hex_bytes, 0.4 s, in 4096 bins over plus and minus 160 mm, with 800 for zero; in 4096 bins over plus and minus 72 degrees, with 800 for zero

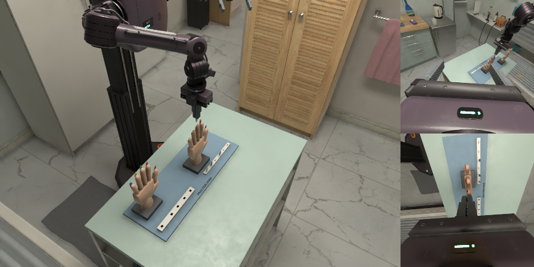R -16 820 905, -1 100 -1, 84 0 -54, 2. L 150 589 1317, 22 41 -89, -96 -5 -26, 110. Base. Camera 1107, 0 71 70, 100 0 0

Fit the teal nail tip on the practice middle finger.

8037EF892800800800FFF800800800800800800000800800800
